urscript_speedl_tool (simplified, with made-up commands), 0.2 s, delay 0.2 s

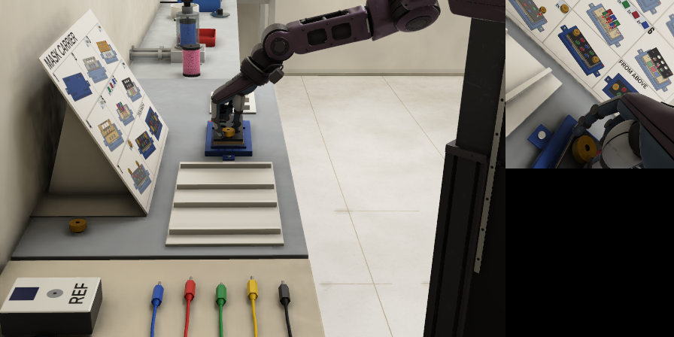R -44 477 1344, 0 100 0, -100 0 -3, 8, tips -3 25 105, 28 53 106, 5 37 61, -8 35 55, -18 33 50. Base. Camera 522, 0 38 92, 100 -1 0

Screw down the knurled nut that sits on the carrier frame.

speedl(in_tool([0.000, 0.000, 0.000, 0.00, 0.00, 0.00]), a=5)
rq_move(255)
set_thumb([0.005, -0.004, 0.002])
set_index([-0.007, 0.002, -0.001])
set_middle([0.000, 0.000, 0.000])
set_ring([0.000, 0.000, 0.000])
set_little([0.000, 0.000, 0.000])
set_base([0.000, 0.000, 0.00])
